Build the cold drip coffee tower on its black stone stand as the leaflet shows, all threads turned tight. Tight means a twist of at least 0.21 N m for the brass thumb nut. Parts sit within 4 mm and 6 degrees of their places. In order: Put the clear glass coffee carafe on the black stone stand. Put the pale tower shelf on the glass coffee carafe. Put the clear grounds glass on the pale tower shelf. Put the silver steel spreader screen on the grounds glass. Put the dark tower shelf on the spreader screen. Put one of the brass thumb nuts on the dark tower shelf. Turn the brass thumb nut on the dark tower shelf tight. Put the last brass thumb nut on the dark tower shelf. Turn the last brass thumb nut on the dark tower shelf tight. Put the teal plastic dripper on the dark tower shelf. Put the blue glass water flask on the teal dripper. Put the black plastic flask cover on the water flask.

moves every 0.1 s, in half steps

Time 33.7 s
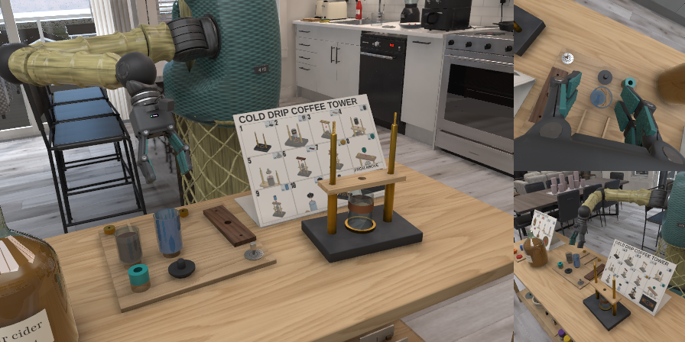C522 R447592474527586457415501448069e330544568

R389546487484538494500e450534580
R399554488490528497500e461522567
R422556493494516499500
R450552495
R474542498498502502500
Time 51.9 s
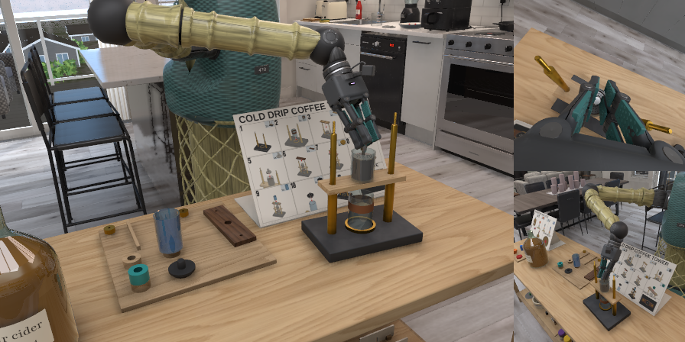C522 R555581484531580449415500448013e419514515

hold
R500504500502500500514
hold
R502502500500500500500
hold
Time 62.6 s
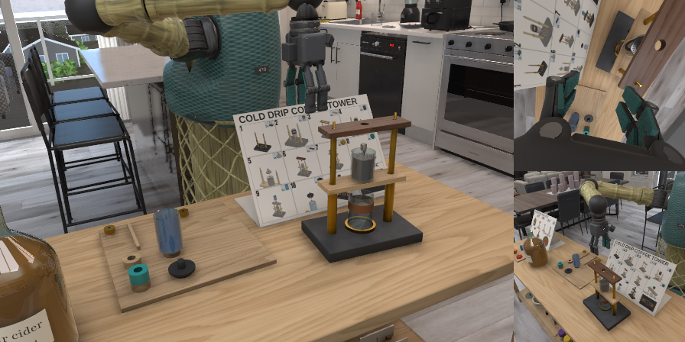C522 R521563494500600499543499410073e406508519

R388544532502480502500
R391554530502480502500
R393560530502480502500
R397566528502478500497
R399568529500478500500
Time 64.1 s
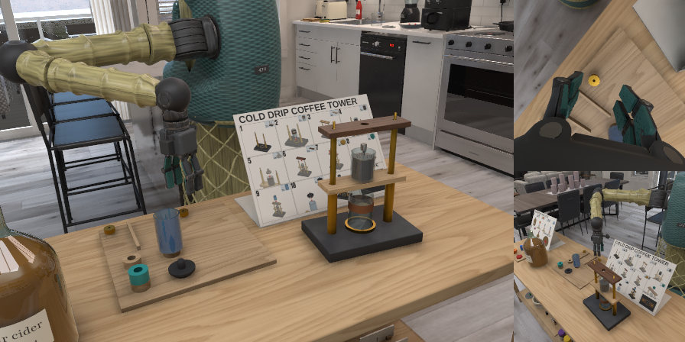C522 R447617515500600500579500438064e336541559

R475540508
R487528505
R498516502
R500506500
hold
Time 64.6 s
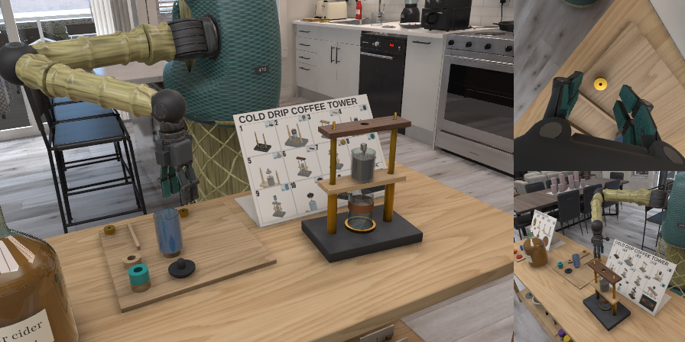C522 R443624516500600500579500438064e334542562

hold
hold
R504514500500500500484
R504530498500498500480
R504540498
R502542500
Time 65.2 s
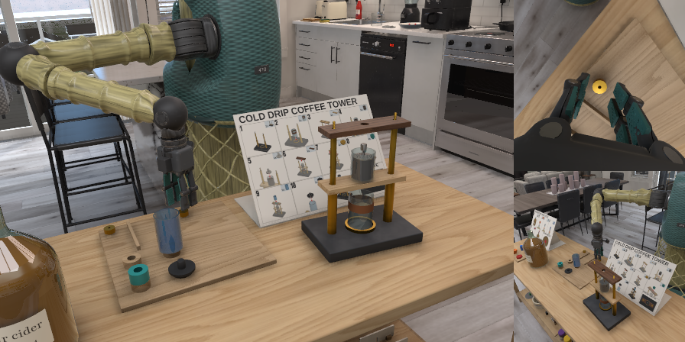C522 R443630516500600500579500439044e336542560

R500536502
R500526502
R502514500
hold
hold
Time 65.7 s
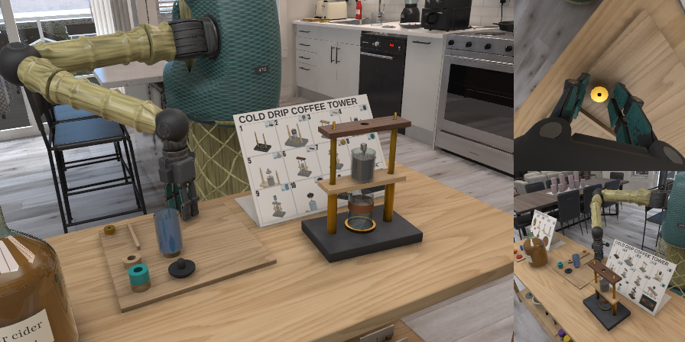C522 R443636515500600500579500439044e337542558

R500498502500500500472
hold
hold
hold
hold
hold
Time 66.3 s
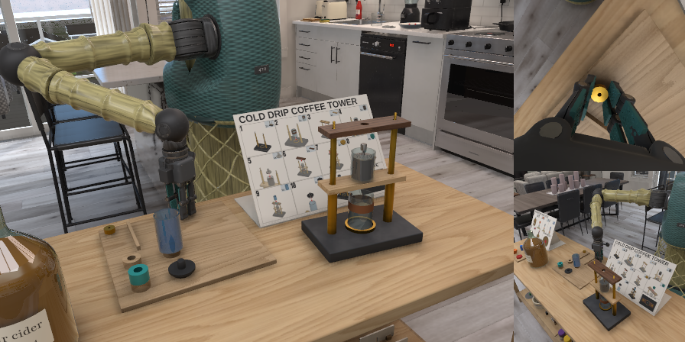C522 R443636516500600500579500439024e337542559

R508480499
R516460496
R539442488500496502500
R560432478500490502500
R577424471500486500500e554476443
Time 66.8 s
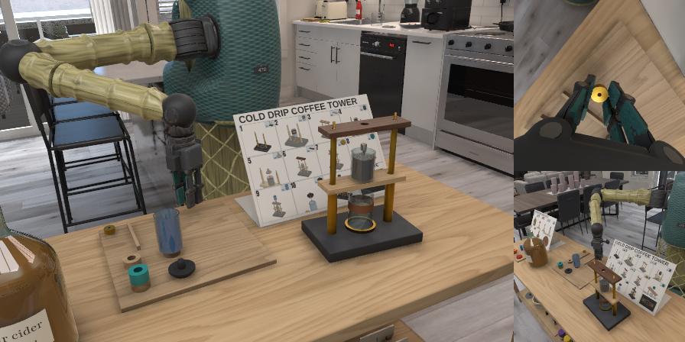C522 R451625513499600500581501442024e341539553

R585418470500484500500e564472440
R589418470500482500500e570468438
R591418469500480500500e574464441
R590420466500480500500e576462445
R590420466500478500500e579460447
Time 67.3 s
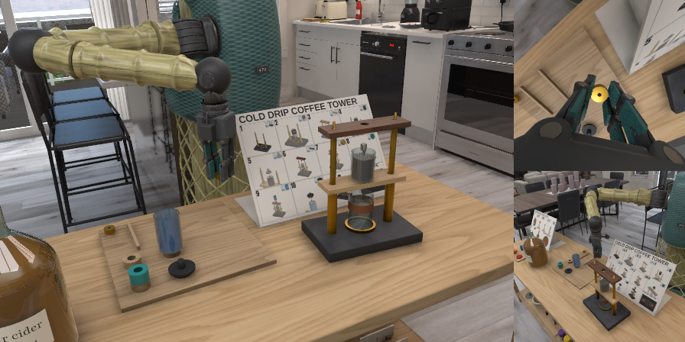C522 R472605505499600501589501455024e360530537

R589422468500478500500e583458452
R591420469498478500500e585460456
R591420469498478500500
R591422469500478500500
R593424469500478500500
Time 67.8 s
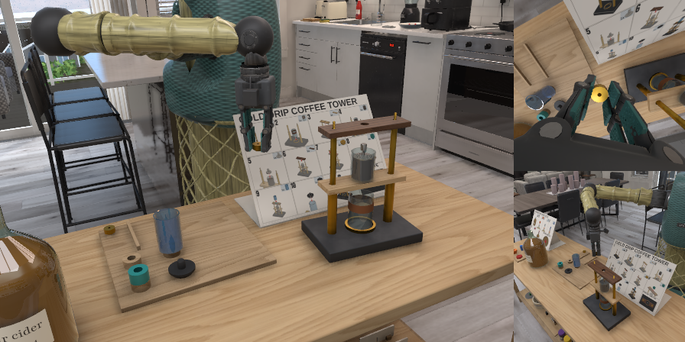C522 R498582494499600501597502476024e383519525

R594424467498478500500
R594424467498480500500
R593426469500482500500e596466479
R591432469500484500500e594472483
R587442470498486500500e592476487
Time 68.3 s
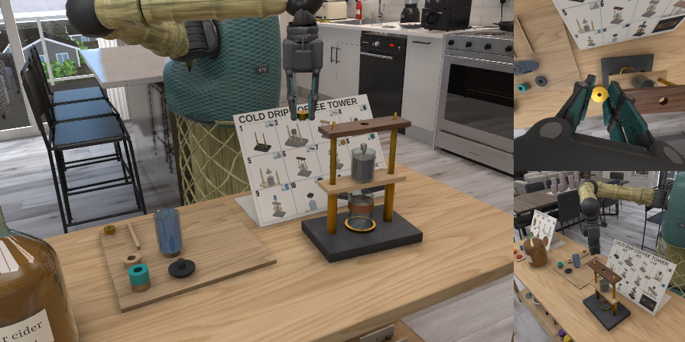C522 R521564486498600501600502493024e409509518

R571458477498490500500
R554472483498494500500
R535486489
R523496494
R512500497
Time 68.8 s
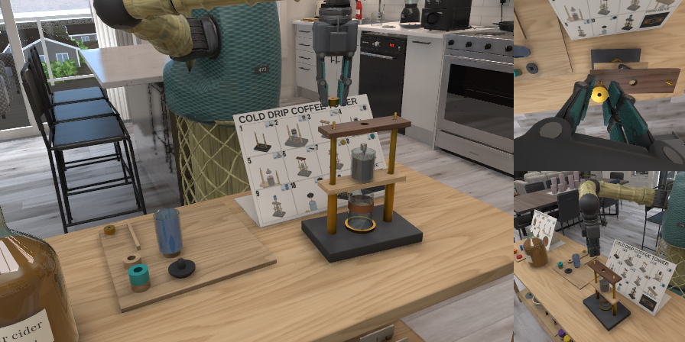C522 R537556480498600501600502499024e423506517

hold
hold
hold
R500500500500498500500
R500502500
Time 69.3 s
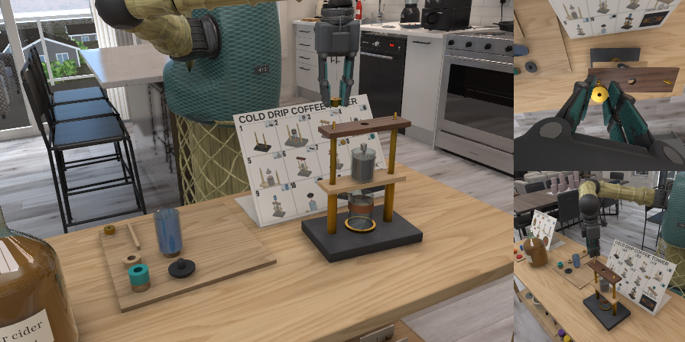C522 R537556480498600500600502500024e424506517

R498516500
R498532502
R498534500
R500528500
R502518502
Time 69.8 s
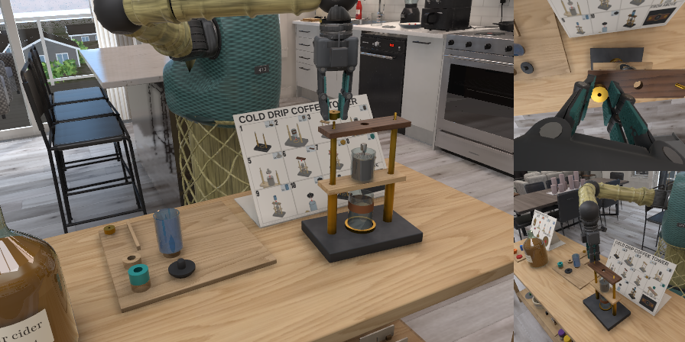C522 R537563479498600501600502500024e423508516

R502512502
R500510502
R500512502
R500518500
R500516500
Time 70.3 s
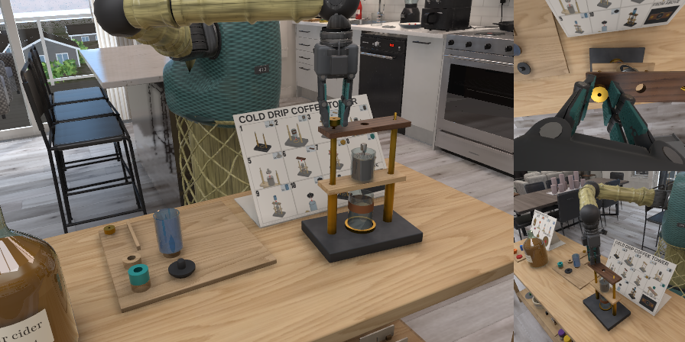C522 R537567480498600501600502500024e423510516

R498510502500502500500
hold
hold
R500504500500542500500
R500502500500586500500
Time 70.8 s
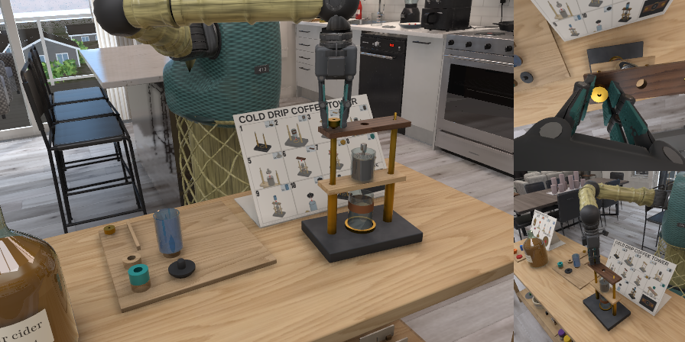C522 R537567480499600500598501479024e423509516

R500502500500604500500
R500502500500604500500e500492502
R500502500500604500500
R500502500500604500500
R500502500500606500500
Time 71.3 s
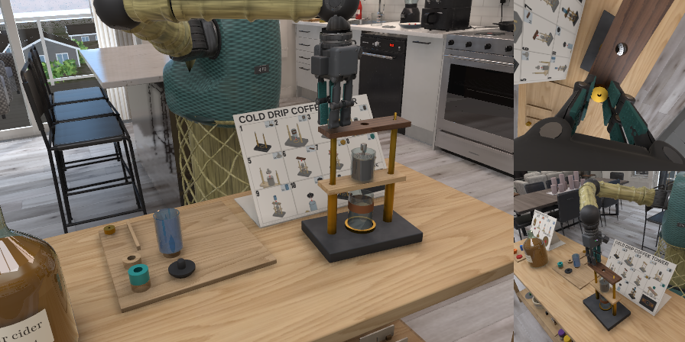C522 R537567480499600500537501407024e423506517

R500502500500604500500
R500502500500604500500
R500502500500604502500e506488503
R502502500500604502500
R502502502498604500500
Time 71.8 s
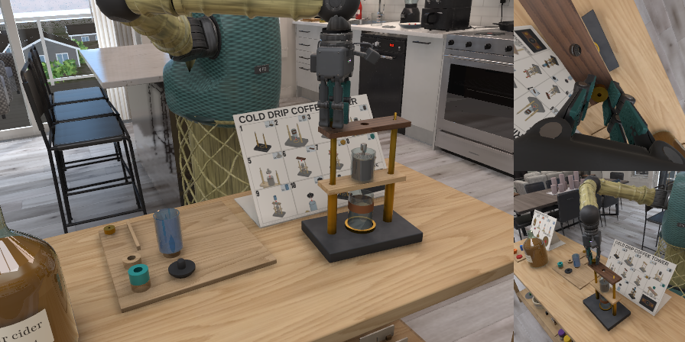C522 R537567480499600501453500412024e424502518

R502502502498604500500
R502502502500602502500
R502502502500604502500e506486505
R502502502500604500500
R502502502500602500500
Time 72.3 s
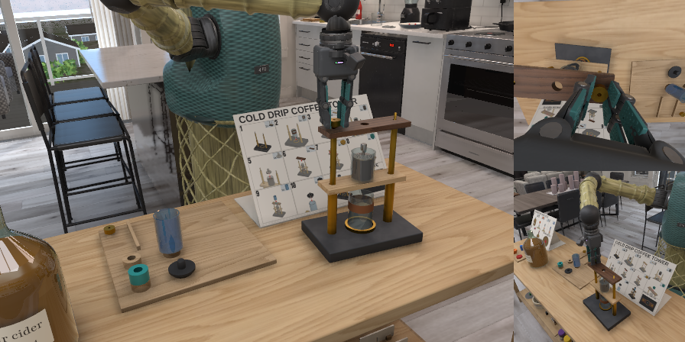C522 R537567479499600501400499499024e425497519

R502502502500602502500
R502502502500604502500
R502502502500604502500
R502502502500604502500e507482507
R502502502500604502500
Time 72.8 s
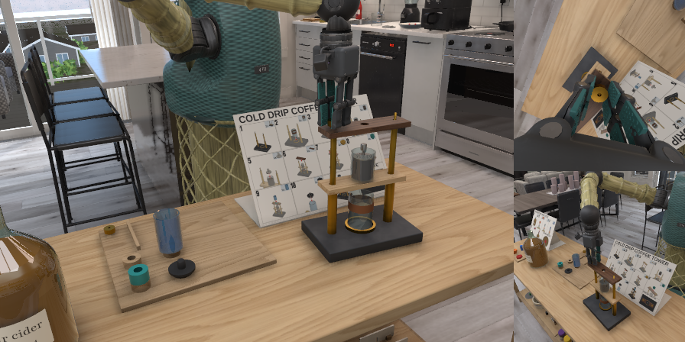C522 R537567479499600501443499582024e426491521

R502502502500596500500
R502502502500560500500
R502502502500522502500
hold
R502502502500500500500
hold
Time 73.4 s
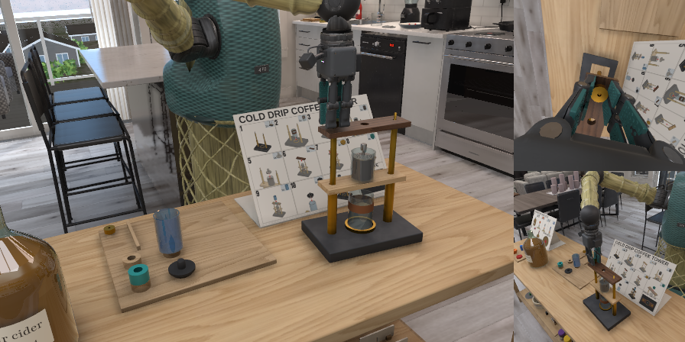C522 R537567479498600500476499597024e428488523

R502502502500500500511
hold
R502502500500498500500
hold
R500498502500492500500
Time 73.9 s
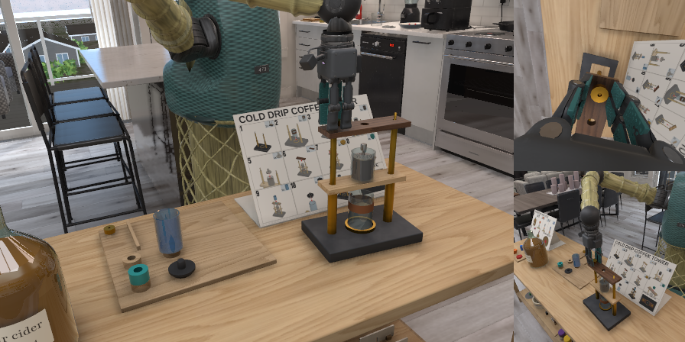C522 R537568479498600501476499597035e428488523

R500498502500456500500
R500498500500418500500
R500500500500400500500
R500500500500396500500e491528489
R502500502500396500500
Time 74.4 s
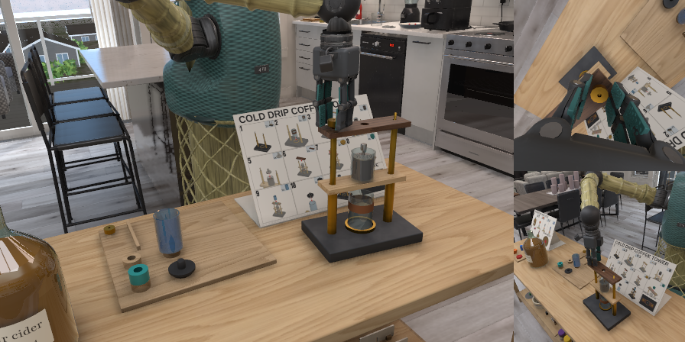C522 R537568479498600500419498559035e426492521

R502500502502396500500
R500500502502396500500
R500498500500396500500
R500500500500396500500
R500500500500396500500e495526491
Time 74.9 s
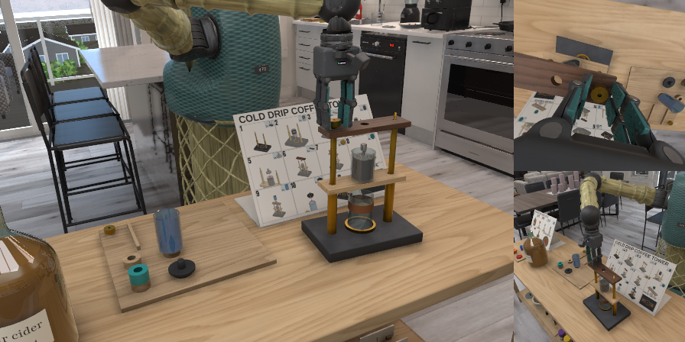C522 R537568480498600500406498466035e425498519

R502498500500396500500
R500500502502396500500
R500500502502398500500
R500500500500398500500
R500500500500396500500
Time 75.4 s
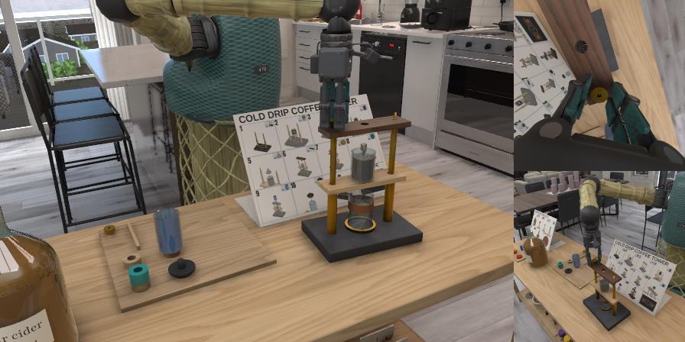C522 R537568480498600500466500406035e424503518

R500500502500396500500e494520495
R502498502502396500500
R500500500502396500500
R502498500500396500500
R500500502500396500500
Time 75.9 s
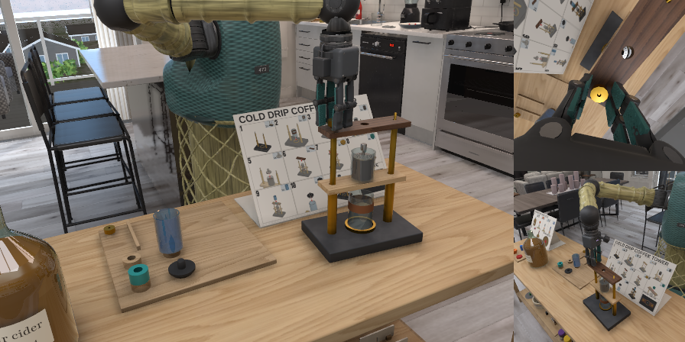C522 R537568479499600500566501425035e423507517

R500498502500396500500e498518496
R500500500500398500500
R502500500500396500500
R502500502500396500500
R500500502502396500500
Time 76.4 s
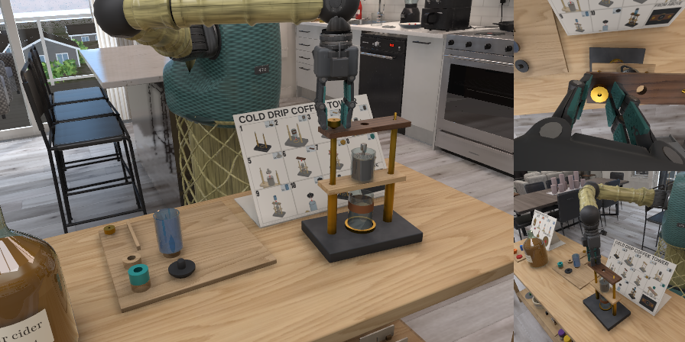C522 R537568480499600500599501513035e423511516

R500500500502396500500e500516496
R500500500500396500500
R502500502500416500500
R502498502500456500500
R500498502500488500481
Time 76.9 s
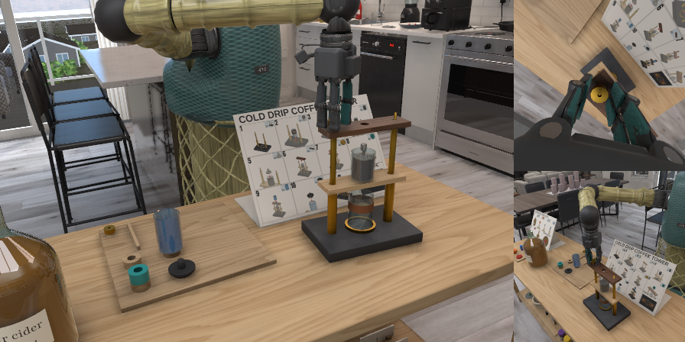C522 R537568480499600501562500579035e423513515

hold
R500500500
hold
R500500500500520500500
R500500500498562500500
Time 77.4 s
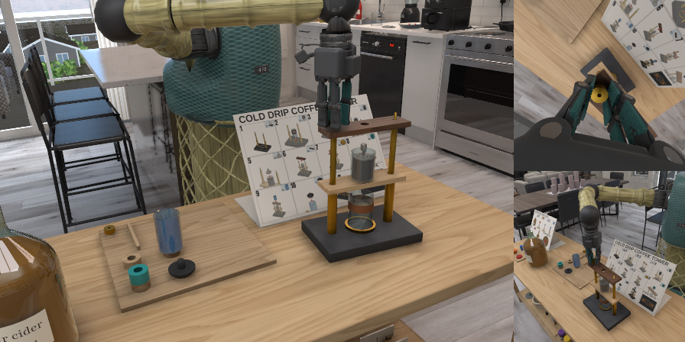C522 R537568480499600501563500578024e423513515

R500500500498592502500e500494502
R500500500500602502500
R500500500500606500500
R500500500500606500500
R500500500500604502500
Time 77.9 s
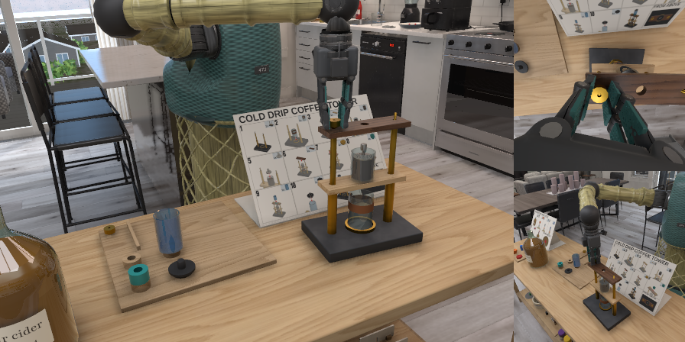C522 R537568480499600501600501493024e423510516

R500500500498604502500
R500500500498604502500e502490502
R500500500500604502500
R500500500500604500500
R500500500500604500500
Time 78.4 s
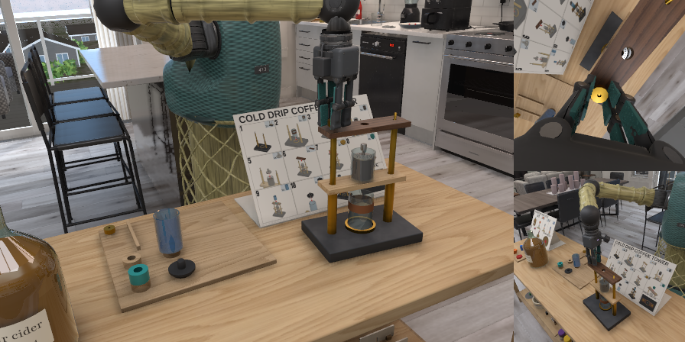C522 R537568480499600500550501414024e423507517

R500500500500604500500
R500500500500604500500
R500500500500604502500e502488504
R500500500500604502500
R500500500500604500500
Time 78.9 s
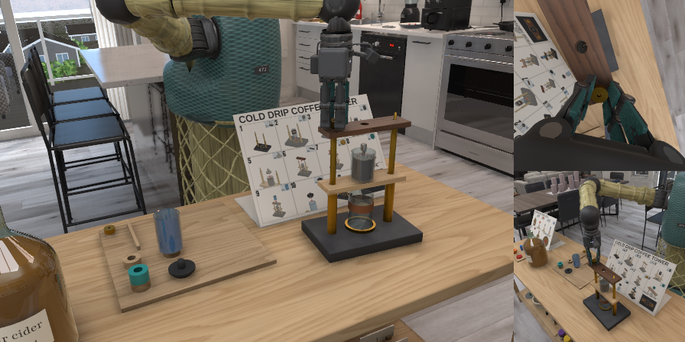C522 R537568479499600501466500406024e424503518

R500500500498604500500
R500500502498604502500
R500500502500604502500e504484504
R500500502500604502500
R500500502500604502500
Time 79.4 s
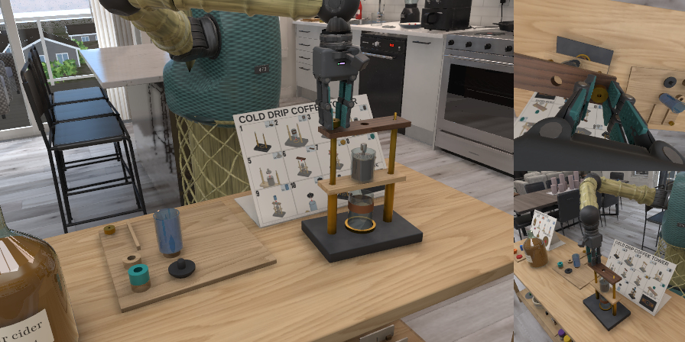C522 R537568479499600500401499485024e424498519

R502500502500604502500
R502500502500604502500
R502500502500604502500e507482507
R502500502500604502500
R502500502500604502500
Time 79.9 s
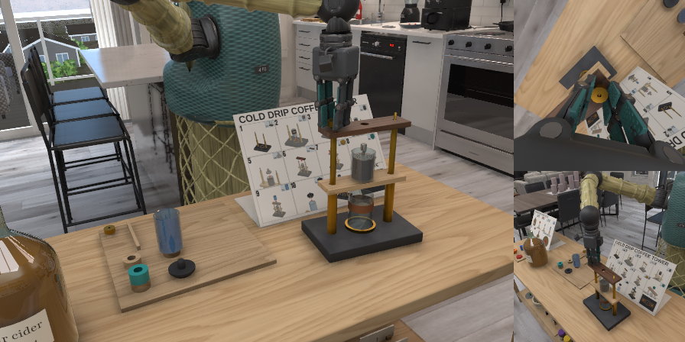C522 R537568479499600500432499573024e426492521

R502500502500602502500
R502500502500568502500
R502500502500528500500
hold
hold
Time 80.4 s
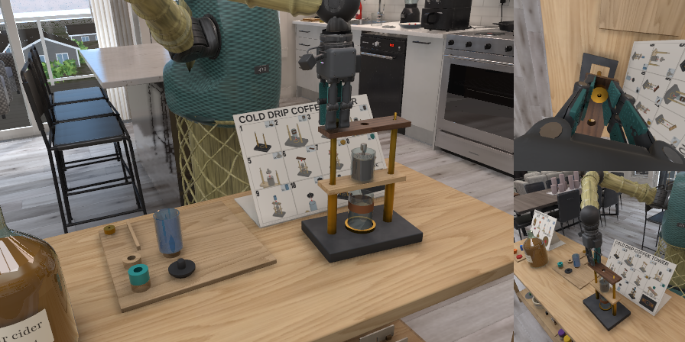C522 R537568479498600500477499597024e428488523

R502500502500498500511
hold
R502500500
hold
R500498500500498500500
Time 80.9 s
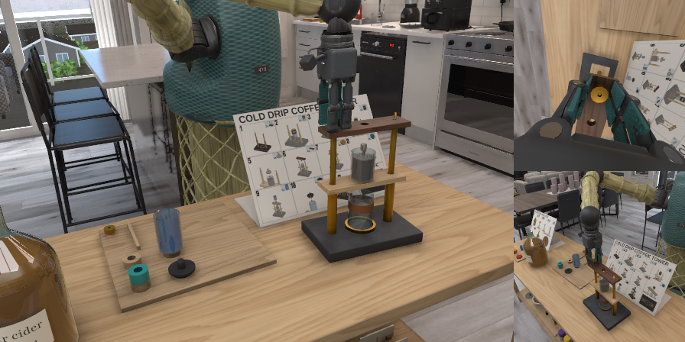C522 R537568479498600501476499597035e428488523

R500498500500466500500
R500498502500424500500
R500500502500400500500e491528489
R500502500500396500500
R500500500500396500500
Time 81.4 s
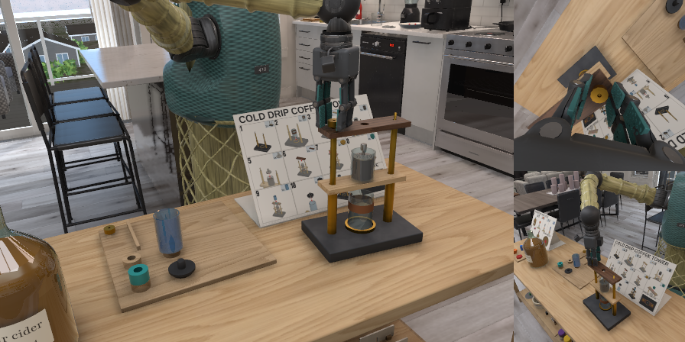C522 R537568479498600500416499554035e426493521

R502498500500396500500
R500500502502396500500
R500500500502396500500
R500500500500396500500e493526491
R500500502500396500500
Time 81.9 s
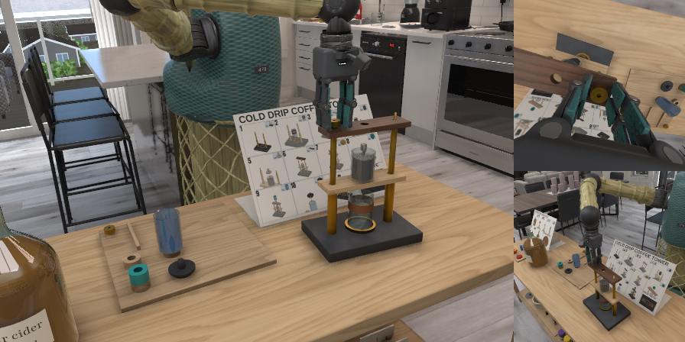C522 R537568479498600500408499461035e425498519

R502500502500396500500
R502500500500396500500
R500498500502396500500
R500498502502396500500
R500500502500396500500e492522495
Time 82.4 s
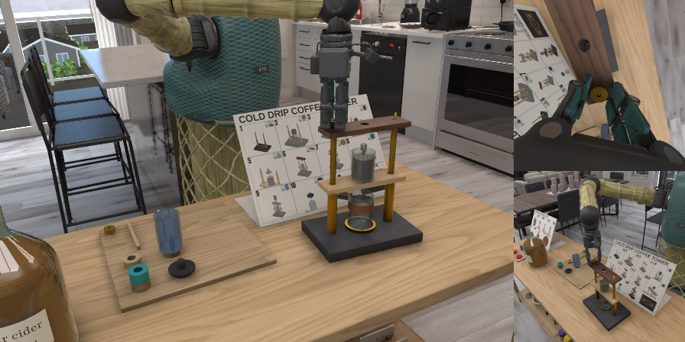C522 R537568480498600500481500402035e424503518

R500500500500396500500
R500500500500396500500
R502500500500398500500
R502500502500396500500
R500498502502396500500
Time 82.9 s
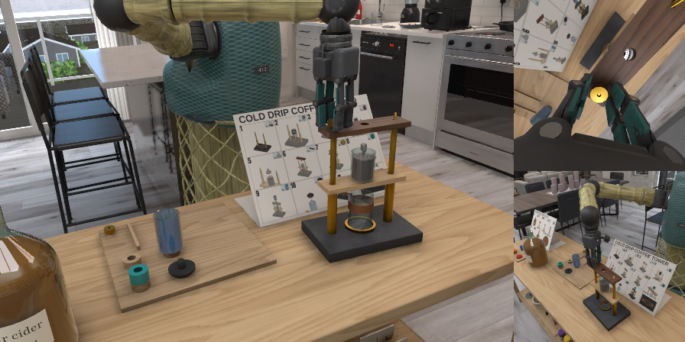C522 R537568479499600500571501429035e423507516

R500498502502396500500e498518496
R500500500500396500500
R502500500500396500500
R502498502500396500500
R500500502500398500500
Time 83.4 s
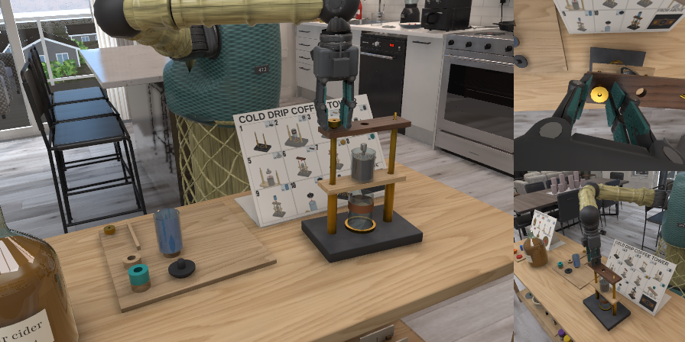C522 R537568479499600501600501509035e423511516

R500500502500398500500e500516496
R500500500500396500500
R500500500500408500500
R500498500500448500500
R502500502500484500480
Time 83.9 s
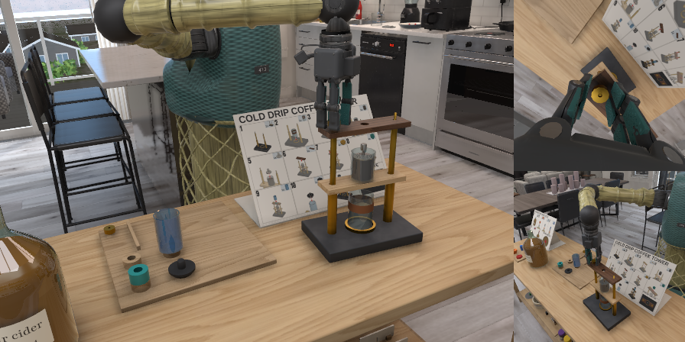C522 R537568479499600501562500579035e422513515

R502500502
hold
hold
R500498500500514502500
R500498500500552502500
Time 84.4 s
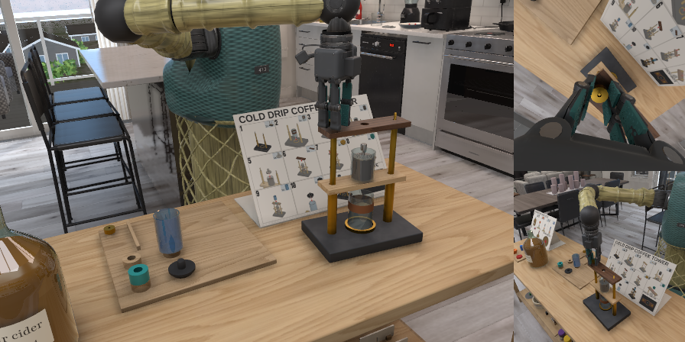C522 R537568480498600501565500576024e423513515

R498498500498586500500e496494502
R498498500498602500500
R498498500500606500500
R500498500500606502500
R500498500500604502500
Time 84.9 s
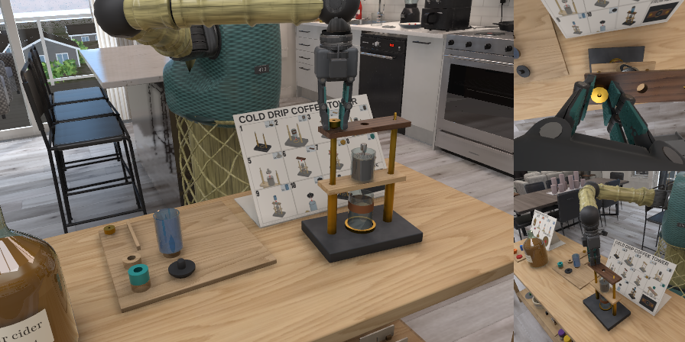C522 R537568480499600501599501487024e423510516

R500500500498604500500e500492502
R500500500498604502500
R500500500500606502500
R500500500500606500500
R500500500500604500500
